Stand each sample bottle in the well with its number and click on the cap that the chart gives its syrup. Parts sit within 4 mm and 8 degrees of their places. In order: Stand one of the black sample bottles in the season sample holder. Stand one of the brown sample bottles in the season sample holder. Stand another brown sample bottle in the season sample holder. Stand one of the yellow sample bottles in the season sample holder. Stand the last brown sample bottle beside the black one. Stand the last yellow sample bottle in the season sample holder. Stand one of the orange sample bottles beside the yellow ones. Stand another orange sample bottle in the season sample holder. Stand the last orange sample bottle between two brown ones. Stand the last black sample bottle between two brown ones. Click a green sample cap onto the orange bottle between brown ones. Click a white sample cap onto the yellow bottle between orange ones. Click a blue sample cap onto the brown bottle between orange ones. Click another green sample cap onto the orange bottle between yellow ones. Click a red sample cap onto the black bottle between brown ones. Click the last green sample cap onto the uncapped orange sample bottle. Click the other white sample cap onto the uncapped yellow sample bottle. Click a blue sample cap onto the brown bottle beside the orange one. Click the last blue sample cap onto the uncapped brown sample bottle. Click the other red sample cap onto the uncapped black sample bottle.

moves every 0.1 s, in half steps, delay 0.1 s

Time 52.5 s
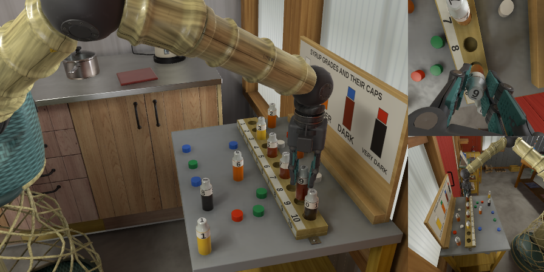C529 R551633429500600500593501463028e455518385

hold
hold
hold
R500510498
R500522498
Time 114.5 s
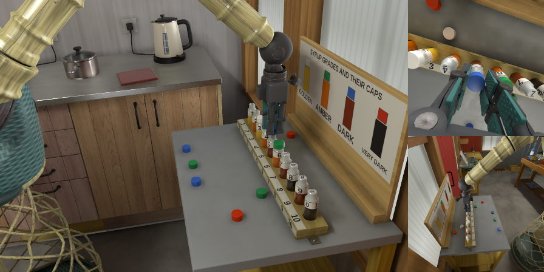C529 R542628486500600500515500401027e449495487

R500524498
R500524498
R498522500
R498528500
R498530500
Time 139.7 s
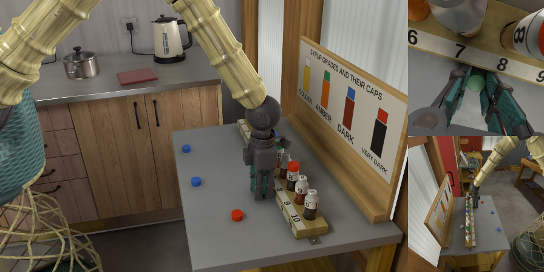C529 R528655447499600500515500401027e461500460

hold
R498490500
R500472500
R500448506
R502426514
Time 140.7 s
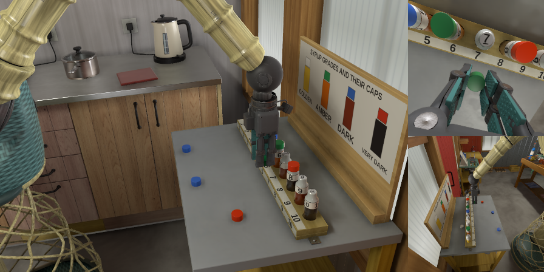C529 R530631456500600500515500401027e448488469

R520468592
R522480598
R522488598
R522490598
R520492596
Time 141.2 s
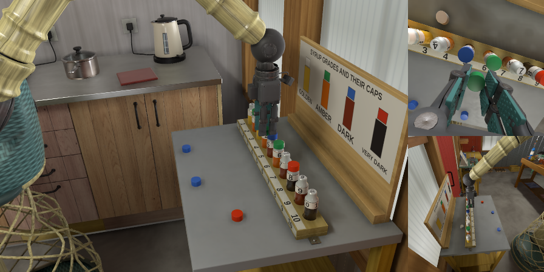C529 R536623480499600500515500401027e444489484

R517496584e497522550
R513502566
R509510542
R504518516
R500518502
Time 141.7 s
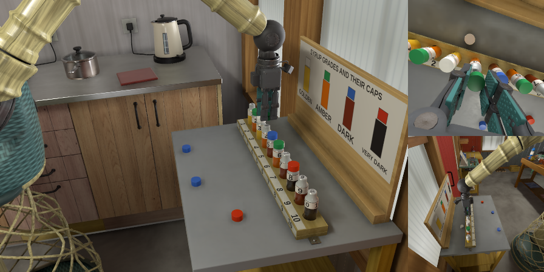C529 R540622500499600499515500401027e444494496

R498510500
hold
hold
hold
R500510498
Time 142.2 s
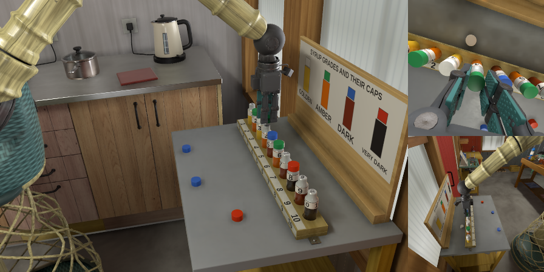C529 R540625501499600500515500401027e445495496

R500520500
R500526500
R500524500
R498524500
R498524500
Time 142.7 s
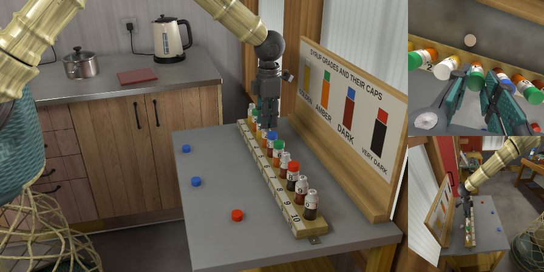C529 R540630500499600500515500401027e447498496

R500524500
R500528500
R500530500
hold
hold
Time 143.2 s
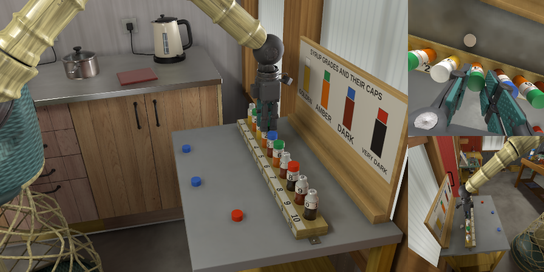C529 R540632500500600500515500401027e448499496

R500508500
R500490500
R500486500
hold
hold
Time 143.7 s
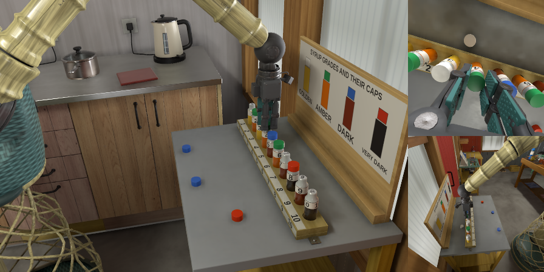C529 R540630500499600500515500401027e447498495

hold
hold
hold
hold
R498504500
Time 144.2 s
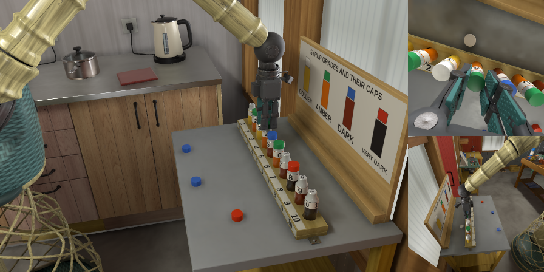C529 R540630500499600500515500401027e447498495

R500510500
R500510500
R500504500500500500512
hold
hold
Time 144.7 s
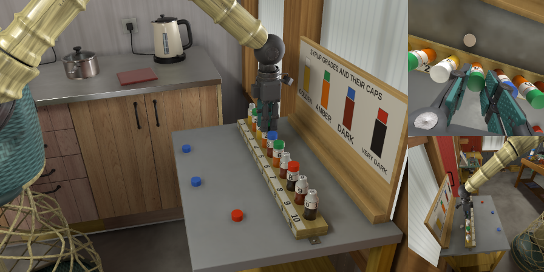C529 R540632500499600500515500401039e448498495

hold
R498496502
R500480502
R506466506
R524462518
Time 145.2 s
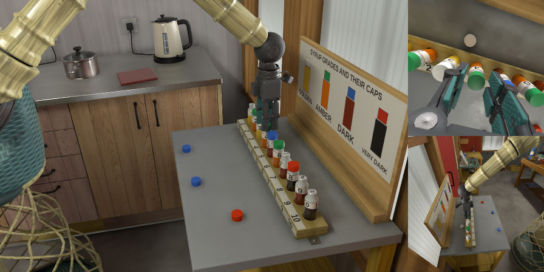C529 R541629501500600500515500401039e447498495

R541468531
R549484537e514528522
R545504535
R534536527
R524564520
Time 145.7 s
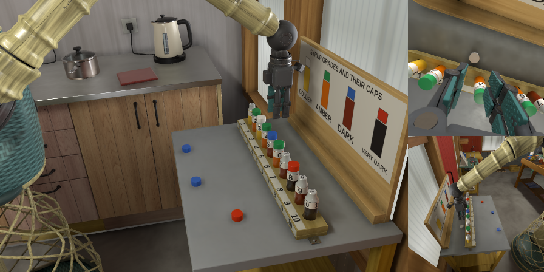C529 R552627509499600500515500401039e452505499

R516580512
R508580506
R502560504
R500536502
R498516500
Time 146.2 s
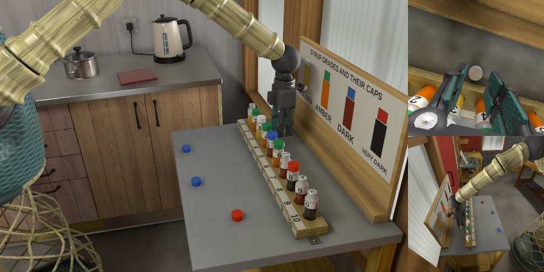C529 R554644511499600500515500401039e458515501

R498504500
hold
hold
R500512500
R500526500
R500534500
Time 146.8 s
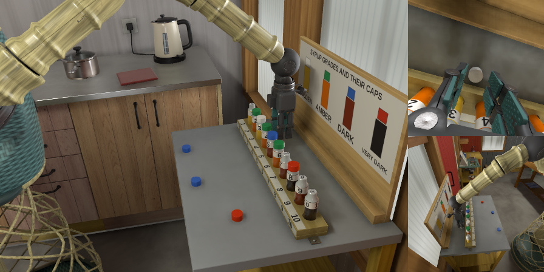C529 R554646511500600500515500401039e459517501

R500532500
R498528500
R498520502
R498512502
hold
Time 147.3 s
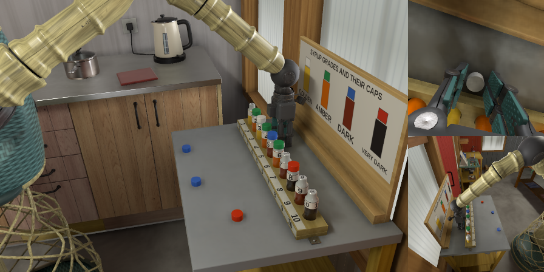C529 R554654511499600500515500401039e462521501

hold
R500498500500500500462
hold
hold
R498500500
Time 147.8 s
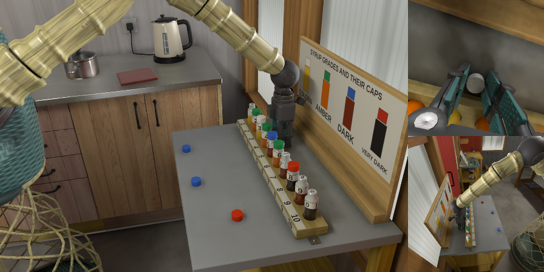C529 R555654511499600500515500401028e462522501

R498496500
R498478500
R500454500e482476504
R498424502
R496402508
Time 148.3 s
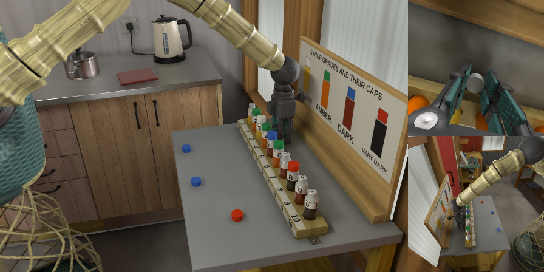C529 R554650511500600500515500401028e460519501

R488396518
R479404532
R469426553
R459448571
R449474583
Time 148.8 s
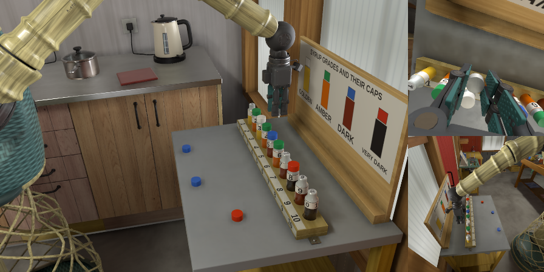C529 R550625518500600500515500401028e449505503

R444490589e451490555
R445500585e455498555
R453504573
R471512547
R488516522
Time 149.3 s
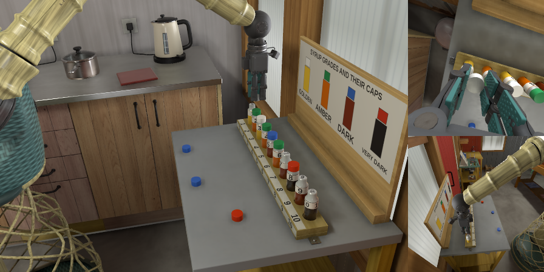C529 R536622540500600500515500401028e437503517

R498514506
R500504502
hold
R498498500
R500502500
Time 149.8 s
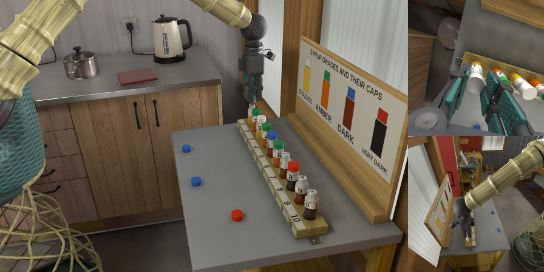C529 R535625543499600500515500401028e437504518

R500510500
R500520500
R498524500
R500524500
R500524500
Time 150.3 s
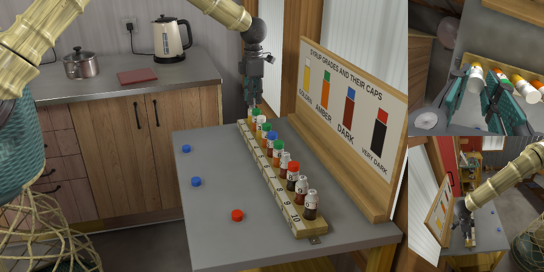C529 R535628543499600500515500401028e438505518

R500526500
R498524500
R498528500
R498530500
hold
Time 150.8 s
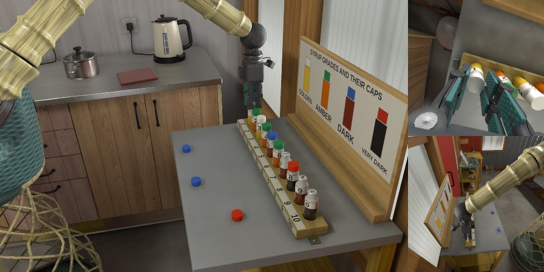C529 R535632543500600500515500401028e440507519

hold
hold
R502504502
R502490502
R502488500
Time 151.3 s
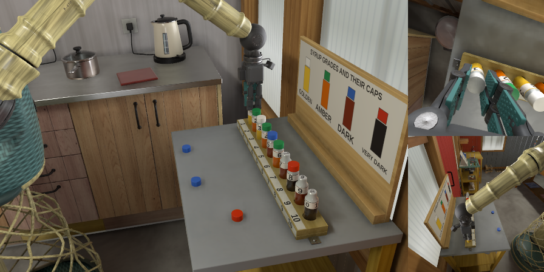C529 R534633543500600500515500401026e440507519

R500488500
hold
hold
R500500500
hold
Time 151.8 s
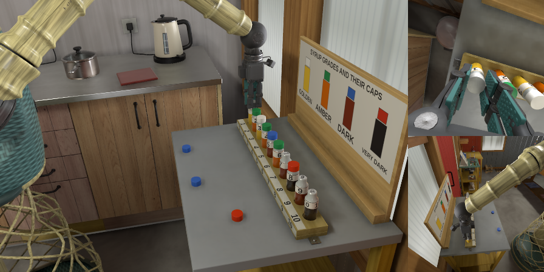C529 R535631543499600500515500401026e439507519

hold
R500504500
R500510500
hold
R500504500500500498513
hold
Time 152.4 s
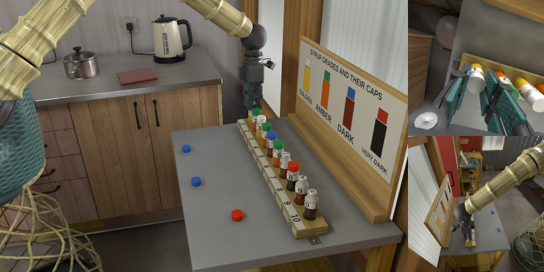C529 R535633543499600500515500401026e440507519

hold
R500500500500500500500
R498496500
R498476500
R498458500
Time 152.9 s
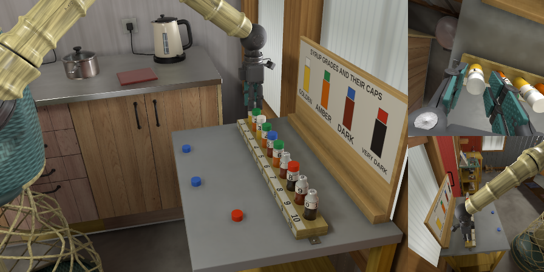C529 R535633543500600500515500401040e439507519

R494452498
R484462492500500500511
R462482481e468468499
R435502469
R415516459
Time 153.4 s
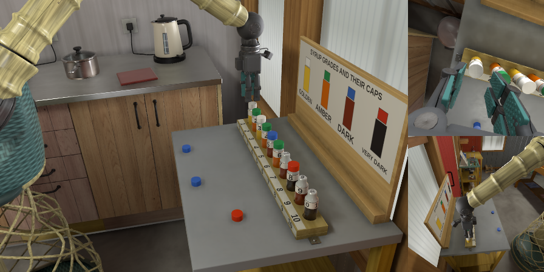C529 R531624541500600500515500401051e434500517

R405524456
R403530454
R405532454e464468491
R405534454
R405534454
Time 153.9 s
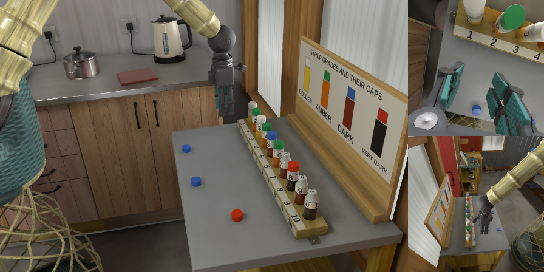C529 R506631529500600500515500401051e423489514

R405536454
R407538456
R417536459
R429532467
R452528475
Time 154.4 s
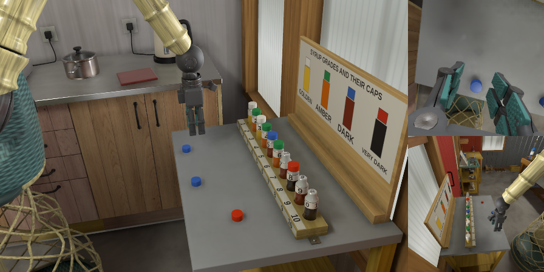C529 R480642516500600500515500401051e418481507

R472522486
R488512494
hold
hold
hold
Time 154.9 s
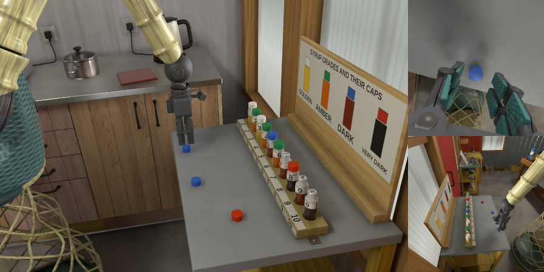C529 R474646513500600500515500401051e420482506

hold
hold
hold
R500500500
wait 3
R500512500
R500526502
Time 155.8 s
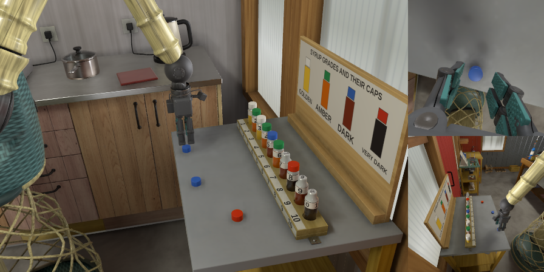C529 R474646513500600500515500401051e420482506

R500534502
R500534500
R498528500
R498522500
hold
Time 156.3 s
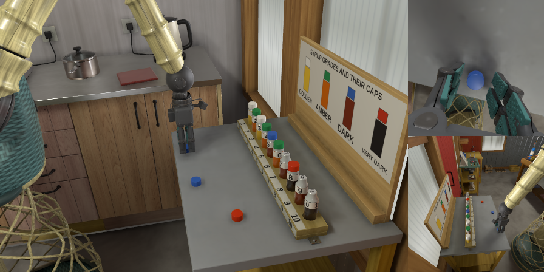C529 R474654513500600500515500401051e426487507

R498504500
hold
R500500500500500500460
R500500500500500500460
R500500500500500500460
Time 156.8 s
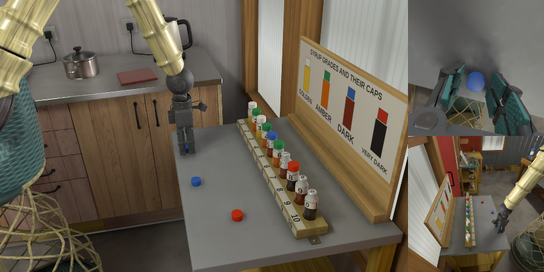C529 R474655513500600500515500401027e428488507

R500498502500500500473
hold
hold
R498490500e488496508
R500474500e474484506
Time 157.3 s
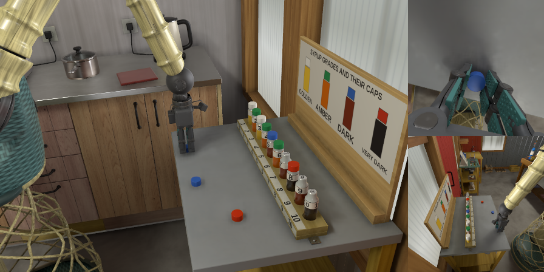C529 R474655513500600500515500401027e428488507

R508464494e474480496
R522464482e488482486
R543466465e502486474
R563466451
R575464443
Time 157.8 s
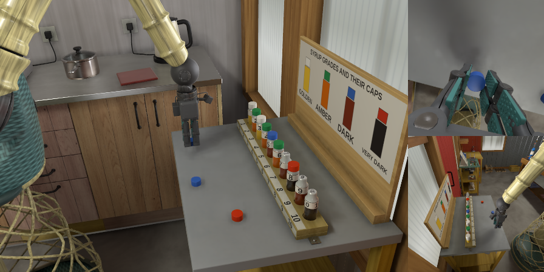C529 R481646508500600500515500401027e424483505

R577462441
R579464441
R579466441
R579468441
R579468441
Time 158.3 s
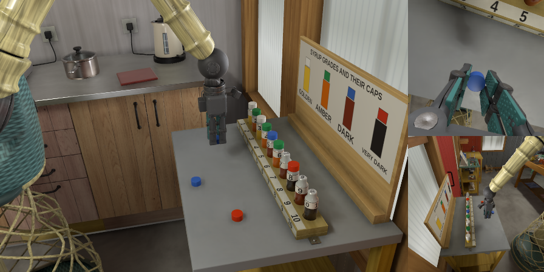C529 R502636492499600500515501401027e431482493

R579468441e529508469
R579468441
R579470441
R579470439
R579472439
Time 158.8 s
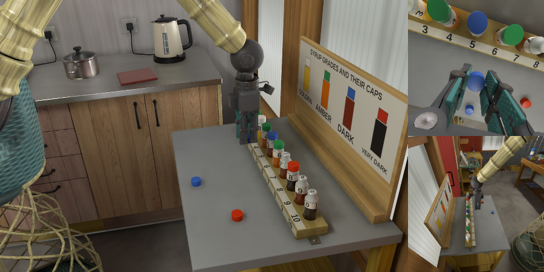C529 R524628475499600500515500401027e440484483

R579476439
R575484443
R567492449e538528473
R549502463
R530512477
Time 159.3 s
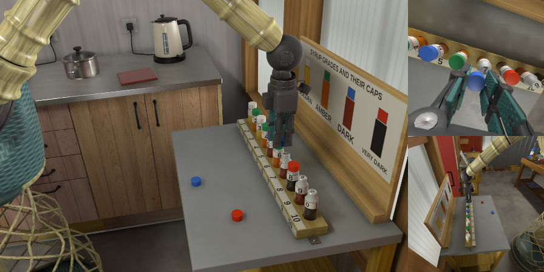C529 R545623459499600500515500401027e452492472

R512512490
R502506498
hold
hold
hold
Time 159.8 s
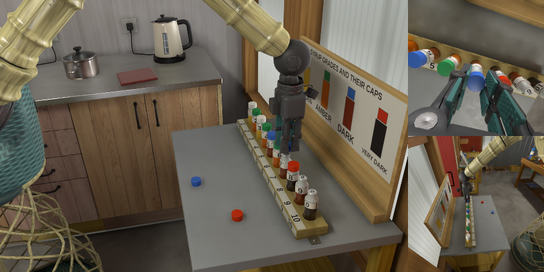C529 R546625458500600500515500401027e453494471

hold
R498508500
R498518500
R498526500
R500526500
R498524500
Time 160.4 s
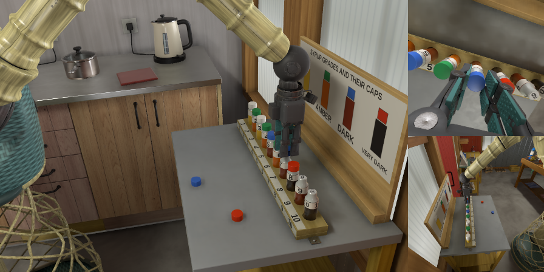C529 R546630458500600500515500401027e456496470

R498522500
R498522500
R498530500
hold
R498530500
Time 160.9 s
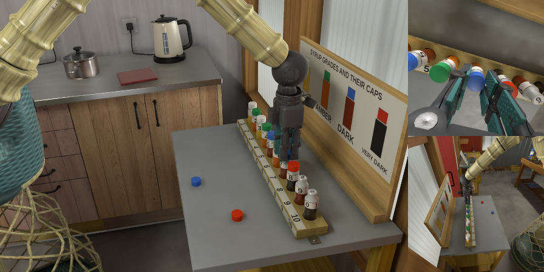C529 R546632458501600500515500401027e457497470

hold
hold
R498510500
R498492500
R498488500
R498488500
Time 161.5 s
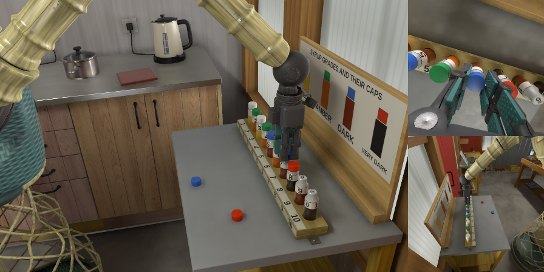C529 R546632458500600500515500401027e456496470

hold
hold
R500500500
R500504500
R498508500
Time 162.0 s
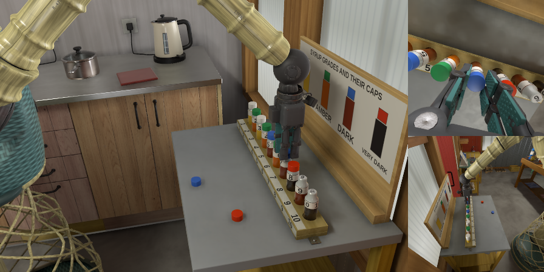C529 R546631458500600500515500401027e456496470

R498508502
R498504500500500500512
hold
hold
R500500502
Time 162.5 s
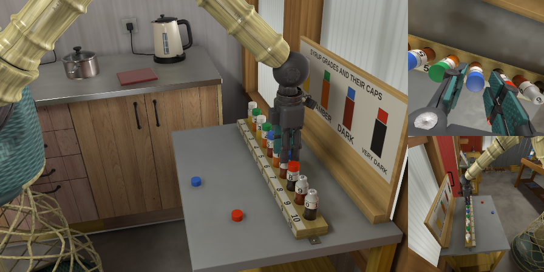C529 R546632458500600500515500401039e456497470

R500496502
R500478502
R498460500
R490458502
R478468502500500500511
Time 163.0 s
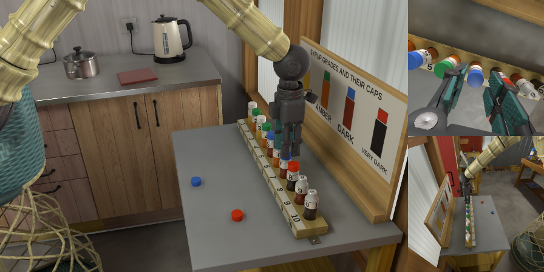C529 R546627458500600500515500401039e455495470

R452488505e470472513
R428504509
R408516514
R400520514
R398524512
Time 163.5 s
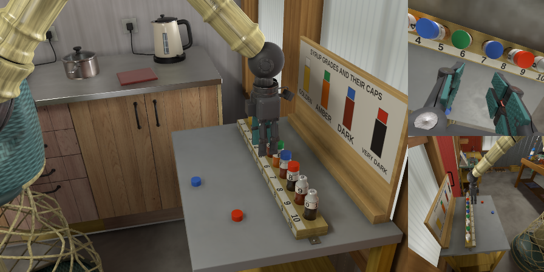C529 R529627460500600500515500401050e446486472

R400528512
R398530512
R398530514
R400532512
R404536512
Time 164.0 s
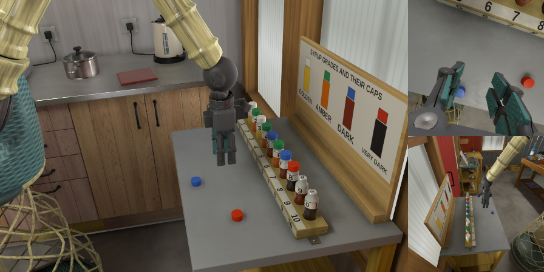C529 R502635463500600500515500401050e436478473

R416538509
R432536507
R456532507
R476524504
R490514502
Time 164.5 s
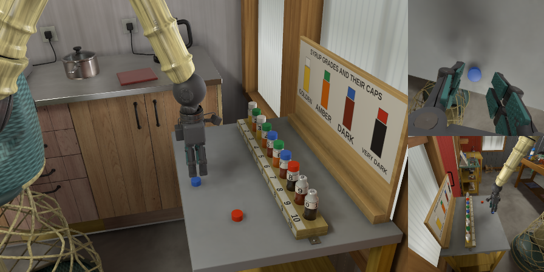C529 R484645465500600500515500401050e435477471

hold
hold
hold
R500512500
R500526500
R500534500
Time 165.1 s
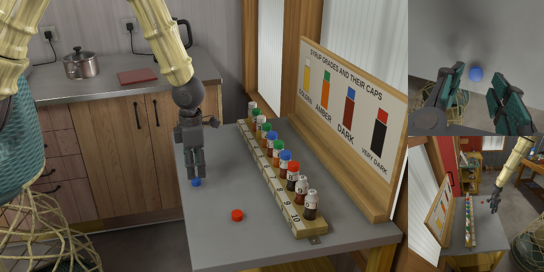C529 R483647465500600500515500401050e437479471

R500534500
R500528500
R500520500
R498510500
hold
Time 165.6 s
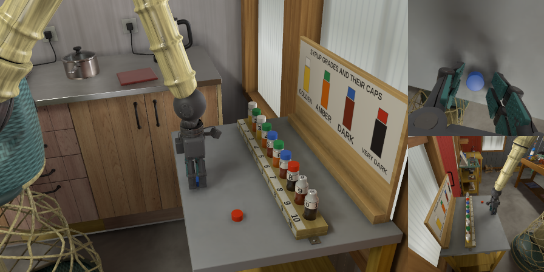C529 R483655465500600500515500401050e444484470

hold
R500500502500500500460
R500500502500500500460
R500500500500500500460
R500498500500500500464
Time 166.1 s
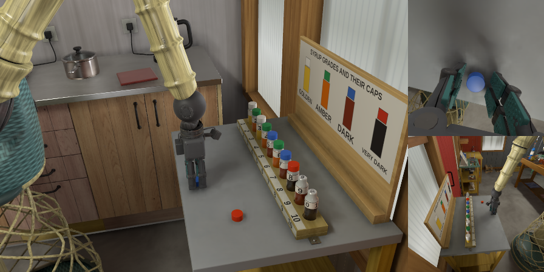C529 R483655465500600500515500401027e444484470

hold
hold
R500498500
R502482498
R508464496
R526446486e462474513
